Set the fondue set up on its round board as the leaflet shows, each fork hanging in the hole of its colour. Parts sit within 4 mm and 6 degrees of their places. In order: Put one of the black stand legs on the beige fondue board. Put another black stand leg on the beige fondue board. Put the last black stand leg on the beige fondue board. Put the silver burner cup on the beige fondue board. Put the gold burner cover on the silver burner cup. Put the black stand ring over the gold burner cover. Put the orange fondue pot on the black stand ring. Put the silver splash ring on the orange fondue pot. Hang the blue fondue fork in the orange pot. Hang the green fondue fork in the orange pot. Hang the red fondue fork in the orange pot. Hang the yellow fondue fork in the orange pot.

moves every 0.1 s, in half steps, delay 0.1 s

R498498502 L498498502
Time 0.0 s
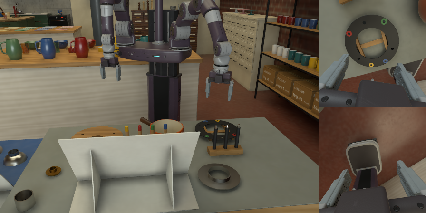C522 R426614627500600500408500540094e431488643 L570612544500600500408500538094e553506590

B503500500
B511499500
B522498499
R496502498 B533497499
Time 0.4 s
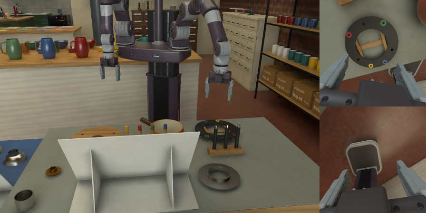C522 R425613625500600500408500540094e430488641 L569612542500600500408500538094e552506588

B542496498
L496500496 B550495498
B557495498
B561495498
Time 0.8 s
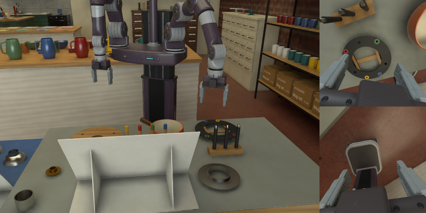C522 R415613608500600500408500540094e422489627 L559612524500600500408500539094e544506573

B563494498
B562494498
B560495498
B556495498
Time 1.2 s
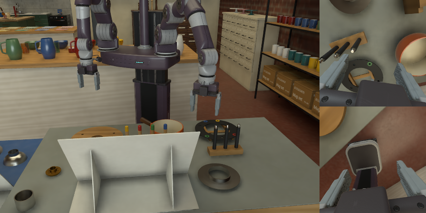C522 R402614584500600501409500541094e409488604 L545613500500600500408500539094e530506549

B550495498
B542496498
B533497498
B523498499
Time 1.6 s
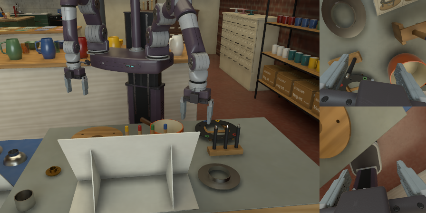C522 R393614568500600501409500541094e399488585 L536613483500600500408500540094e520505530

B511499500
hold
hold
hold
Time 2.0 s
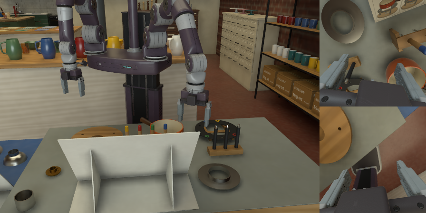C522 R390613564500600500409500542094e396488580 L533612478500600500408500540094e516505525

hold
hold
hold
hold
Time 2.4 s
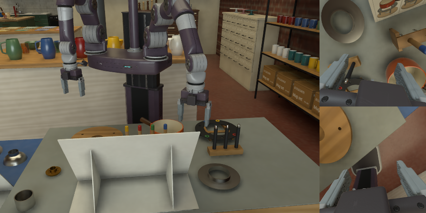C522 R390614563500600500409500541094e395489580 L533613478500600500408500540094e516506524

hold
hold
hold
R484488508 L520502518500500500460
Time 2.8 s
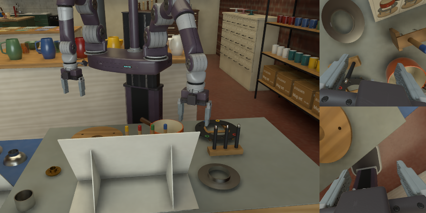C522 R390613564500600500409500541094e395488580 L533612478500600500408500540094e516506524

R466474516 L546504535500500500460
R450460525 L569506551500500500460
R438450529 L583508559500502500480
R430446533 L587510565
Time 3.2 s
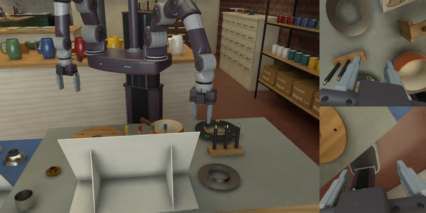C522 R382607567500600500409500541094e392485585 L544614486500600500408500540038e522505527

R428446531 L583516561
R430446531 L558528541
R434450529 L530538524
R444460523 L510526510
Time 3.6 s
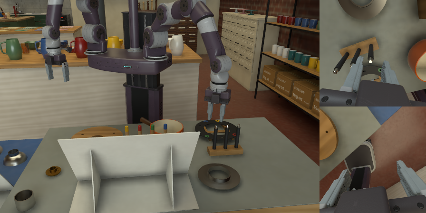C522 R370597573500600500409501541094e388478598 L558618496499600500409499541038e533507532

R458472516500500500500
R476484510
L498498502
hold
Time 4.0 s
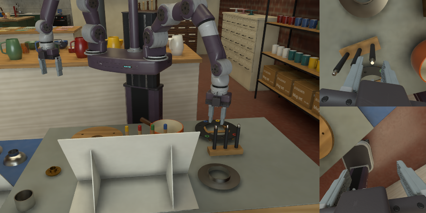C522 R361591576501600499409501542094e387475604 L559622497500600500409500541038e534510532

hold
hold
hold
R498498504 L498496504
R498498506 L498494504
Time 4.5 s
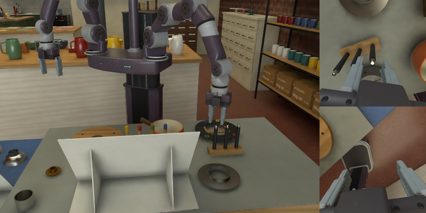C522 R361591576500600500409500542094e387475604 L559622497500600500409500541038e534510532

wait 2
R498500502
hold
L500506506
L502520512
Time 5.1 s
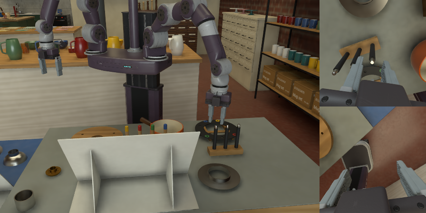C522 R361591577500600500409500542094e387475604 L559621497500600500409500541038e534509532

L502534512
L500542508
L500546502
L500546502
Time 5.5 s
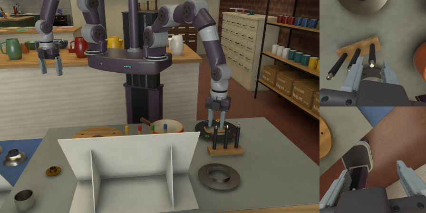C522 R361591577500600500409500542094e387475604 L560628499500600500409500541038e536514531

L498544502
L498538502
L498526502
L500510502
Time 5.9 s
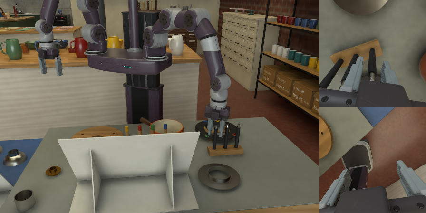C522 R361591577500600500409500542094e387475604 L560637499500600501409499541038e538522528

hold
hold
L498498502498500500462
hold
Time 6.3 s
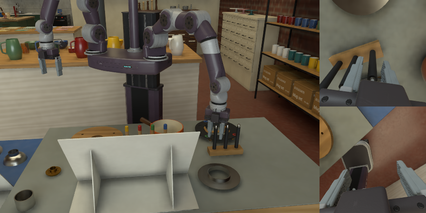C522 R361591577500600500409500542094e387475604 L560640498500600500409500541038e538523528

hold
hold
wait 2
L498470504
L494440504
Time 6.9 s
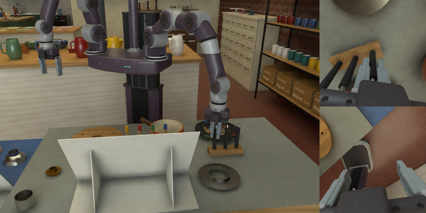C522 R361591577500600500409500542094e387475604 L560640498500600500409500541015e538523528

L474420508
R498498504500500500500 L450414513
L426424519502502500500
L410440521
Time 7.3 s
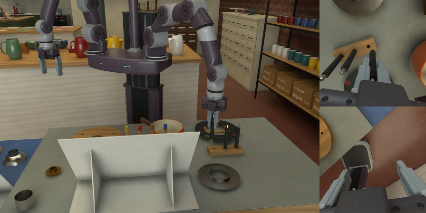C522 R361591577500600500409500542094e387475604 L555625500500600499409501541015e533510532

L398460523
L394472523
L392484525
L390492527
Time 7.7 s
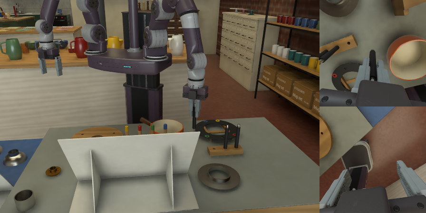C522 R361591577500600500409500542094e388475604 L534616504501600500409501541015e519498534

L388496527
L388496525500502502500
L390498525
R500500502 L390498527
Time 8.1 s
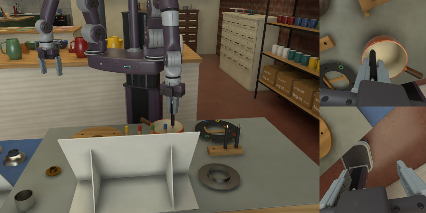C522 R361591577500600500409500542094e388475604 L511615508501600500409501542015e505494535

L390498527
L390498525
L390498525
L390500527500502502500
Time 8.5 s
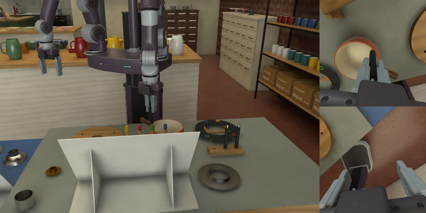C522 R361591577500600500409500542094e387475604 L488615513501600500409501542015e489492536

L390504527
L392508527
L392512525
L390512525
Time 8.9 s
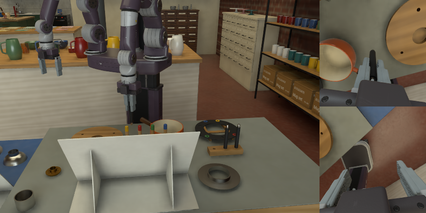C522 R361591577500600500409500542094e388475604 L464616518501600500410501543015e473493540

L390514525
L392516525
L392516525500502502500
L392514525
